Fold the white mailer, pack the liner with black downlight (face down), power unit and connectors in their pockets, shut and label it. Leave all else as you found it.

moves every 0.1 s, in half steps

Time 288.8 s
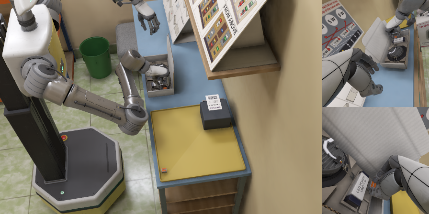C551 R485836557520595477598482511008t516533635i517565636m507548567r489547560e452796477 L464809637506600494426509567040t514477634i525421636m506421636r489421632e383705688

R498500504t501511497
R498500504t500510497
R498500502508500499500t500510497
R497500494522498500500t500510497
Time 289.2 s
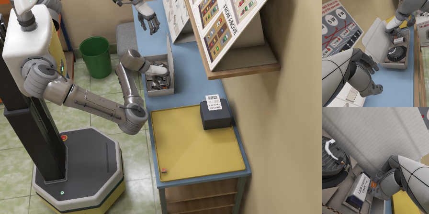C551 R484836558520595477598482511008t516533635i517565636m507548567r489547560e452796478 L464809637506600494426509567040t514477634i525421636m506421636r489421632e383705688

R499498488530498501500t500510498e485508445
R501498486530498503500t500510498e485506445
R499500488522498502500t500510498
Rt500510497
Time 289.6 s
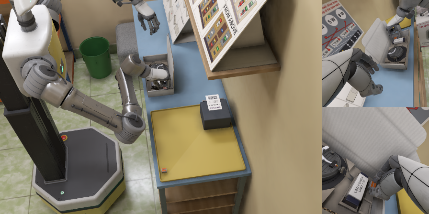C551 R484836557518598497598482509008t516533635i517565636m507548567r489547560e449798468 L464809637506600494426509567040t514477634i525421636m506421636r489421632e383705688

Rt500510497
Rt500510497
R500498498t500510498
Rt500510498
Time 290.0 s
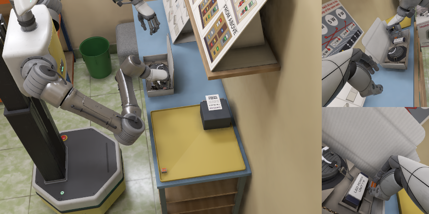C551 R484836557518598498598482509008t516533635i517565636m507548567r489547560e449798467 L464809637506600494426509567040t514477634i525421636m506421636r489421632e383705688

Rt500508498i501492497
R498500498t500503499i500497499
R500502498t500500499i500501500
Rt500499500
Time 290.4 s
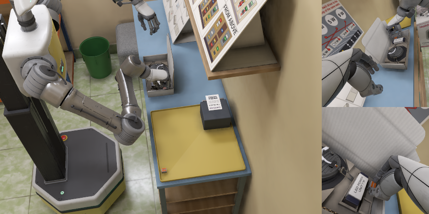C551 R485836557518598498598482509009t516532634i517566636m507548567r489547560e449798467 L464809637506600494426509567040t514477634i525421636m506421636r489421632e383705688

Ri500501500
R498498496t500499500i500501500
R494490497t499497500i499503500
R490462497t499495500i499504500
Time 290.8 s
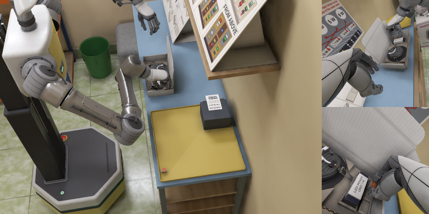C551 R484836557518598498598482509011t515531634i517568636m507548567r489547560e449798467 L464809637506600494426509567040t514477634i525421636m506421636r489421632e383705688

R485432489t500498500i500502500m500500502r500499502e516476497
R476428454500500502500t500499500i500502500m500499505r500497506e507470463
R466442417501500506500t500501500r500497507e491474425
R469462386501500508500t500501500i500501499m499499508r500498507e472474392
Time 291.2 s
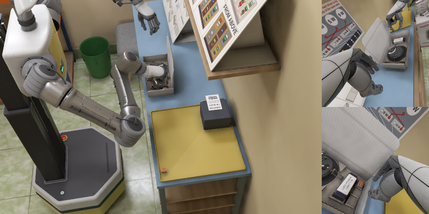C551 R480823548517599499598484509015t515528634i516572636m507547572r489544566e450793459 L464810638506600493426509567040t514477634i525421636m506421636r489421632e383705688

R476480372501498508500m499500505r500499505e454470374
R486490367499498508500m500501504r500500503e442460367
R494496366499498508500t500499500i500501500m500500502e431450366
R500500367501500508500m500500502r500500501e422438371
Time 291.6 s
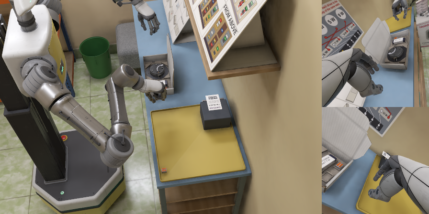C551 R478820522511599499599489510015t515529634i516573635m507547577r489543571e439785431 L464809637506600494426509567040t514477634i525421636m506421636r489421632e383705688

R502502365501500506500m500500502e412426377
R504502365501498506500m500500502
R504502367499498508500t500499500i500501500m500500502
R504500367501500508500
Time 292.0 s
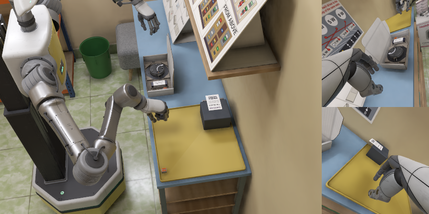C551 R479821494506600499599494511016t515528634i517574635m507547579r489543571e420768407 L464809637506600494426509567040t514477634i525421636m506421636r489421632e383705688

R504500369501500506500t500499500
R504502369501498506500t500499500e417388451
R504502367501498506500t500499500i500501500
R504500371501500506500
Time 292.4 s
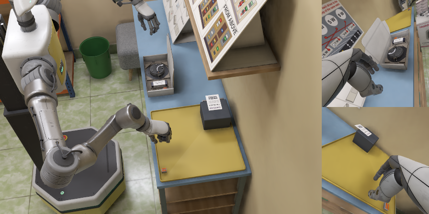C551 R481822470502600499599499512018t515527634i517575635m507547580r489543571e402746395 L464809637506600494426509567040t514477634i525421636m506421636r489421632e383705688

R503500379501500506500t500499500
R502500395501500506500
R502500415500500504500
R500500452
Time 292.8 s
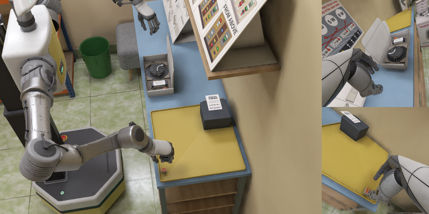C551 R482822444497600500599503513019t515526634i517575635m507547580r489543571e394731394 L464809637506600494426509567040t514477634i525421636m506421636r489421632e383705688

R499498484
hold
hold
hold
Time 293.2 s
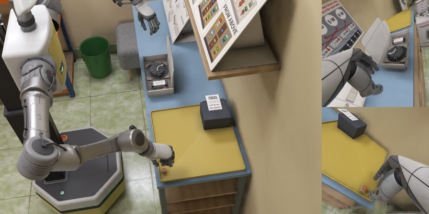C551 R482822442497600500599503513019t515526634i517575635m507547580r489543571e393730394 L464809637506600494426509567040t514477634i525421636m506421636r489421632e383705688

hold
R498500504
hold
hold
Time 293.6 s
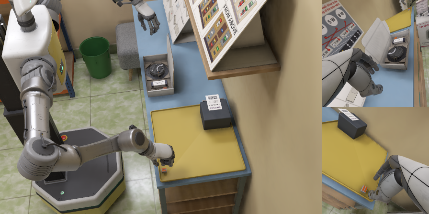C551 R483822442497600500599503513019t515526634i517575635m507547580r489543571e393731394 L464809637506600494426509567040t514477634i525421636m506421636r489421632e383705688

hold
R496514502
R498532504500500498500
R498546504500500496500
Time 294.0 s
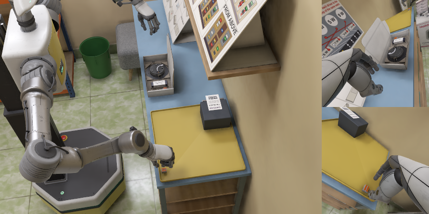C551 R483827443497600500599503513019t515526634i517575635m507547580r489543571e394734394 L464809637506600494426509567040t514477634i525421636m506421636r489421632e383705688

R498550504499500494500
R498546504
R500536502
R502520502
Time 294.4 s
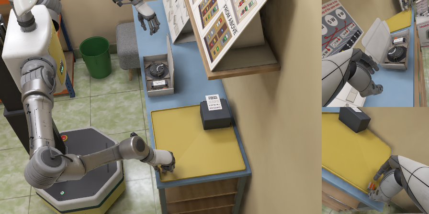C551 R483836443499600500599501512019t515526634i517575635m507547580r489543571e395743393 L464809637506600494426509567040t514477634i525421636m506421636r489421632e383705688

R506508501
R508502501
R508502501
R508504501
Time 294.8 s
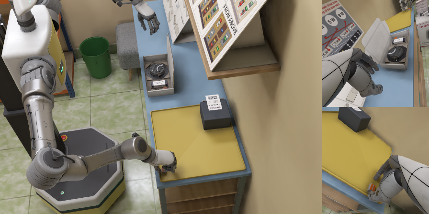C551 R485837444499600500599501513023t514522635i517575635m507547580r489543571e396745394 L464809637506600494426509567040t514477634i525421636m506421636r489421632e383705688

R508504501t501504499
Rt501506499
Rt501508499
Rt502510499
Rt502511499
Rt502513498
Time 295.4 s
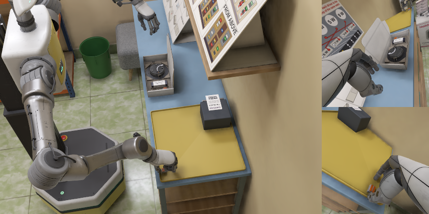C551 R485837444499600499599501512026t513519635i517575635m507547580r489543571e397746394 L464809637506600494426509567040t514477634i525421636m506421636r489421632e383705688

R494496499t502514498
R490492499t503515498
R498492500t502514498
R508494501
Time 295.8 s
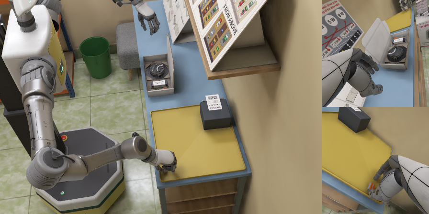C551 R485836444499600500599501512016t515529634i517575635m507547580r489543571e396744394 L464809637506600494426509567040t514477634i525421636m506421636r489421632e383705688

R512498501t500503500
R512500501t499494501
R510500501t499492501
R508502501t499494501
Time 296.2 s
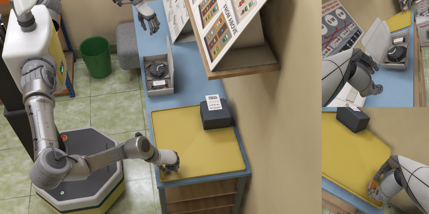C551 R488836444500600500599501513017t515528634i517575635m507547580r489543571e398746394 L464809637506600494426509567040t514477634i525421636m506421636r489421632e383705688

R502504502
R496504500
hold
hold
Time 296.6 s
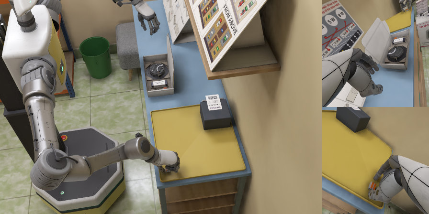C551 R488837444500600500599500513019t515526634i517575635m507547580r489543571e398747394 L464809637506600494426509567040t514477634i525421636m506421636r489421632e383705688

R496498500
hold
hold
R494498499500500504500
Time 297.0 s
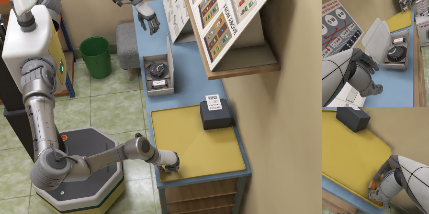C551 R487837444499600500599501512019t515526634i517575635m507547580r489543571e398747394 L464809637506600494426509567040t514477634i525421636m506421636r489421632e383705688

R492498497501498506500t500503500i499499500
Rt501506500i499495500
Rt501506500i500495500
Rt501505500i500494500
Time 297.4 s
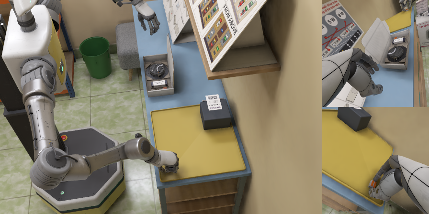C551 R487837443497600500599503513012t515531634i516572636m507547580r489543571e398746394 L464809637506600494426509567040t514477634i525421636m506421636r489421632e383705688

Rt501504500i501494500
Rt501504500i501495500
Rt500500499i500498500
Rt500504498i500495498m500500499r500500499
